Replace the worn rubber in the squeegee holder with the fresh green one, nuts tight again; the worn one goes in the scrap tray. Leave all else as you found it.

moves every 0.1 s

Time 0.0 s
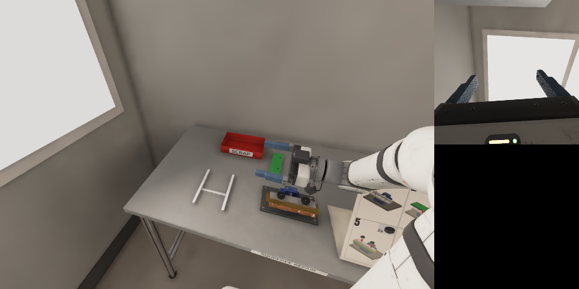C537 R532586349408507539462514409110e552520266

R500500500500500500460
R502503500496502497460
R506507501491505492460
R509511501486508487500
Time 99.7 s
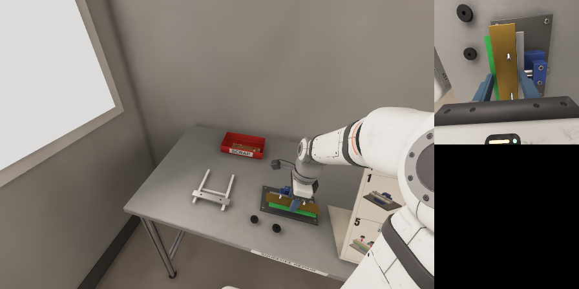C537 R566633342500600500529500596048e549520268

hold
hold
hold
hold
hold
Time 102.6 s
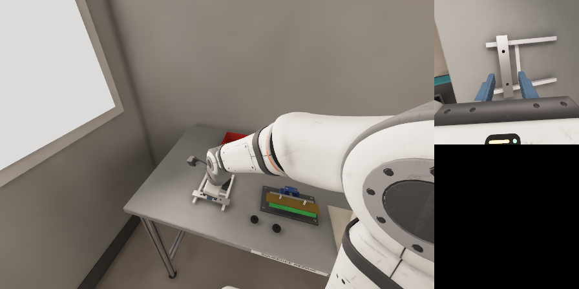C537 R496631352485595529531476592043e537521271

R496524507478500489500
R497524505482500492500
R499521502490500495500
R500516501
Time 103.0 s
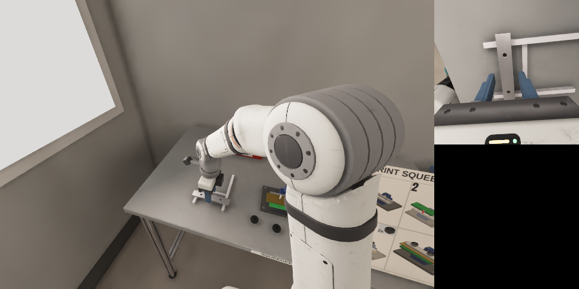C537 R494642355500600500529500596043e528527289

hold
R500502499
R500500500
hold
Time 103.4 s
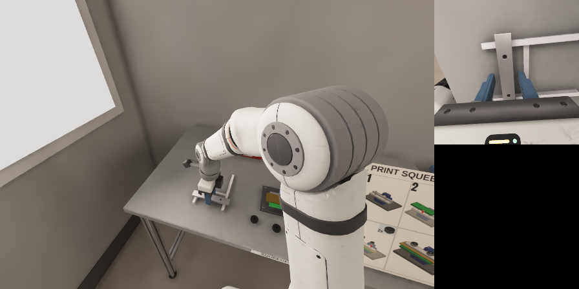C537 R494644355500600500529500596043e527528290

hold
hold
R500500500500500500474
hold
hold
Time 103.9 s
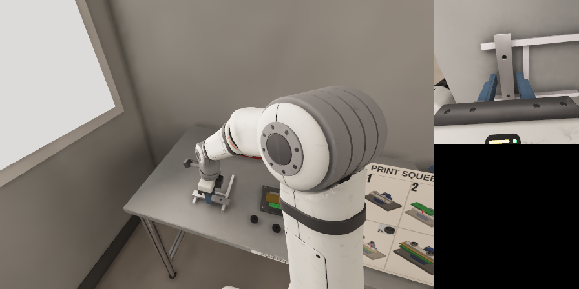C537 R494644355500600500529500596032e527528290

hold
hold
hold
R500494500
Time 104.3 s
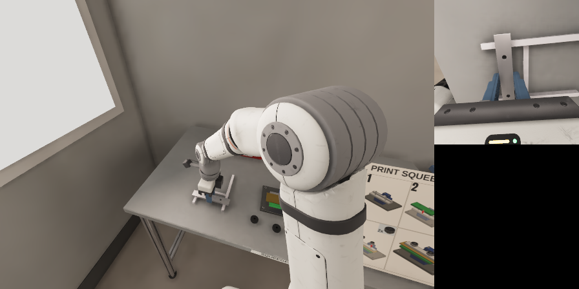C537 R494644355500600500529500596024e527528290

R500486500
R502473500501500501504
R507461499502500502500
R520458498506500503500
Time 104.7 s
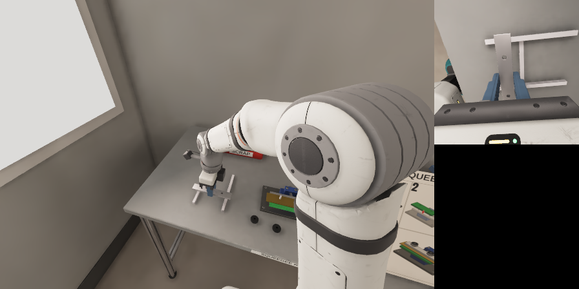C537 R496632355498600503529498596024e531525284

R537463497513500505500
R551471495517500505500
R558475494518500503500
R560479494514500499500
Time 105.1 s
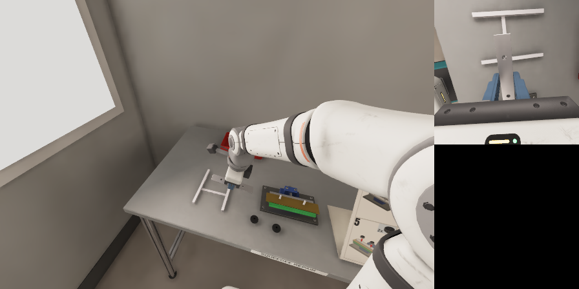C537 R517620353492596525530478593024e543519263

R562483493509501497500
R564488491503501495500
R565494489496501494500
R565499487489500494500
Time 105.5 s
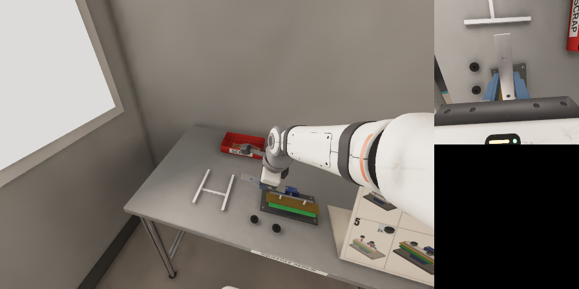C537 R543616349498596526529475592024e546519251

R564502486483500496500
R558507486481500498500
R547515488483500499500
R531520492488500500500
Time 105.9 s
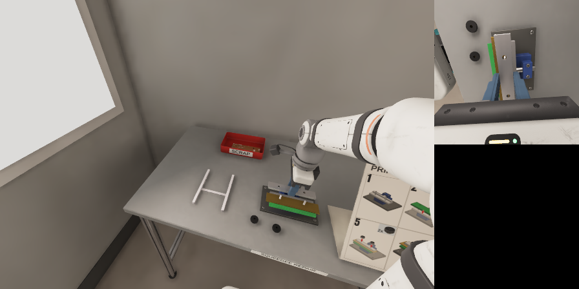C537 R562619344500600506528495596024e547519259

R515520496494500500500
R504515499
R500508500
R500502500
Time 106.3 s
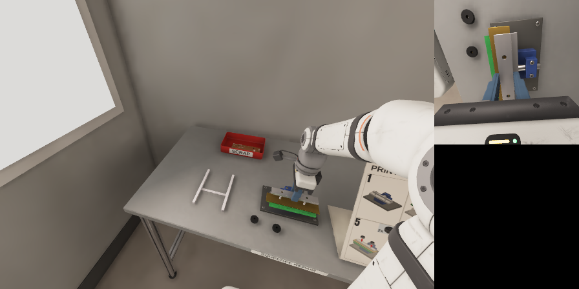C537 R566625343500600500528500596024e548520265

hold
hold
R500501500
R500503500
R500505500
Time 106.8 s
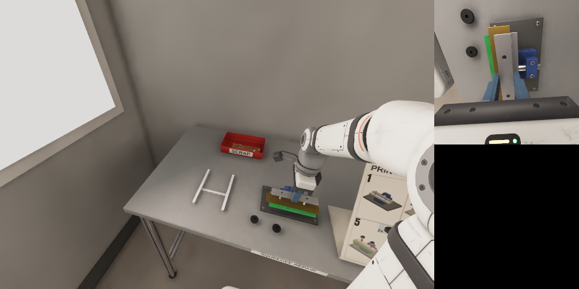C537 R566626343500600500528500596024e548520266

R500505500
R500505500
R500505500
R500505500
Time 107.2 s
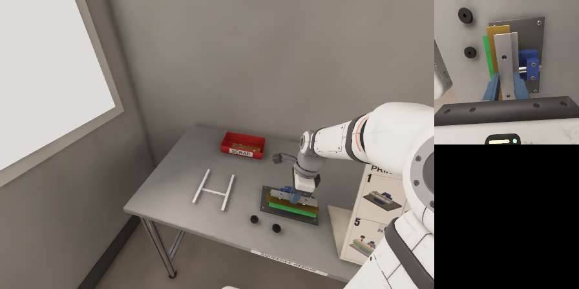C537 R566628343500600500528500596024e549520267

R500505500
R500505500
R500505500
R500505500
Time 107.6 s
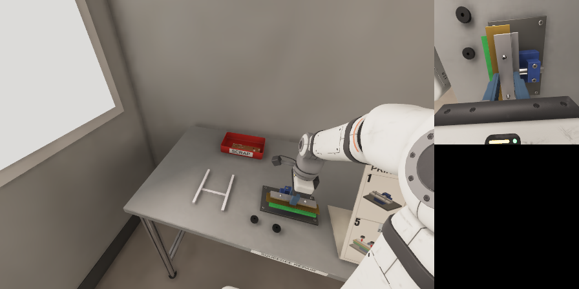C537 R566630344500600500528500596024e549520268

R500505500
R500504500500500500510
R500502500500500500509
hold
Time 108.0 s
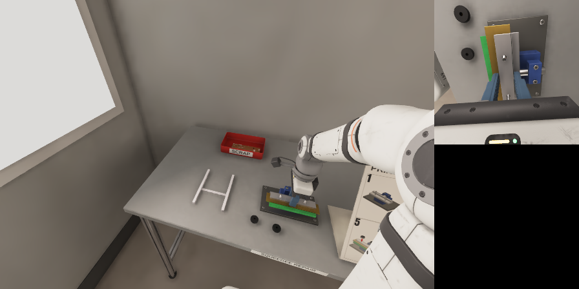C537 R566632344500600500528500596031e549520269

hold
hold
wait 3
R500490500500500500511
R498479499500499500500
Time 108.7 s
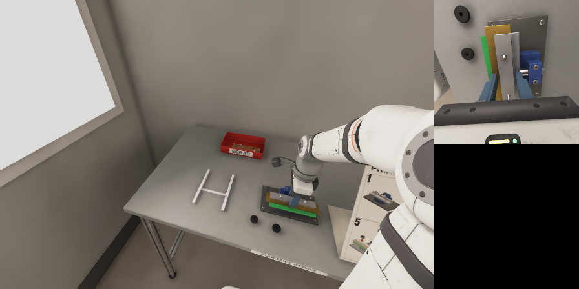C537 R566632343500600500528500596033e549520269

R487473496500494500500
R474475492500487500500
R459485489500479500500
R450497486500473500500
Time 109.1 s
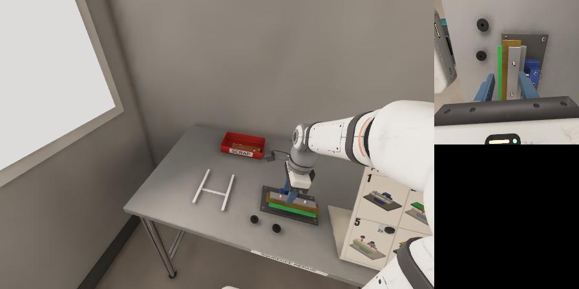C537 R557621341500600501512499599044e546519260

R445506484499469500500
R447513484499467501500
R459528488500462501500
R474542492500458501500
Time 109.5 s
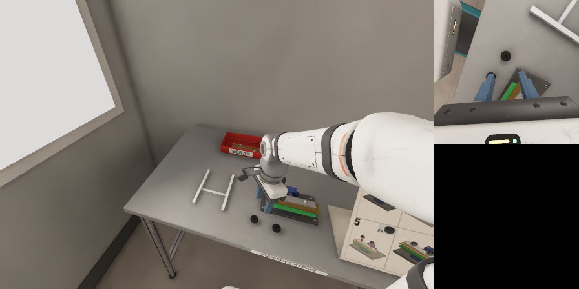C537 R538625335501600500473500596044e545519257

R488547496500462501500
R496542498500470501500
R500531499500483501500
R500521500
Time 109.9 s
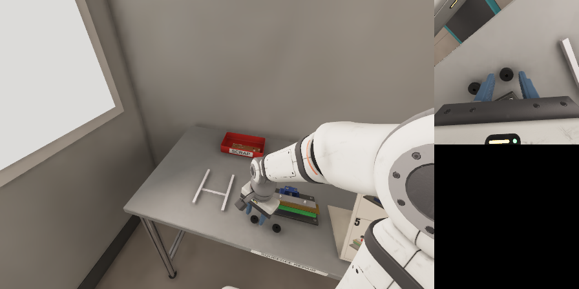C537 R533644334500600500429500571044e543520268

R500510500500499500500
R500503500
hold
hold
R500500500500500500476
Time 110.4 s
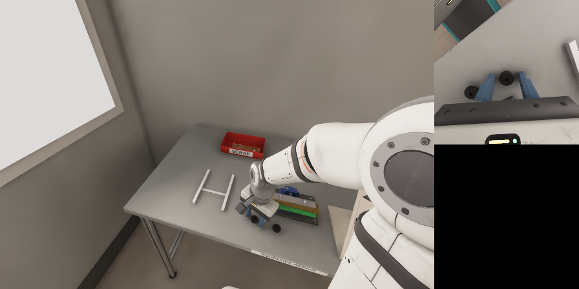C537 R533646334500600500429500570044e543520271

hold
hold
hold
hold
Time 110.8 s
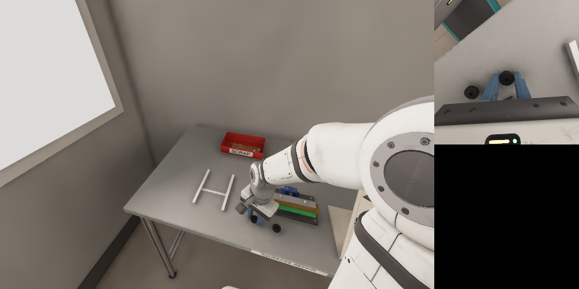C537 R533646334500600500428500570027e543520271

hold
R500495500
R500486500
R500473500500497500500
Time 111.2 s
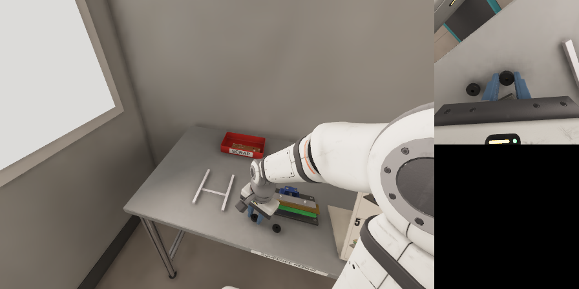C537 R533644334500600500429500570027e543520269

R500461500500492500500
R504454503500487500500
R512452507500484500500
R525461514500483500500
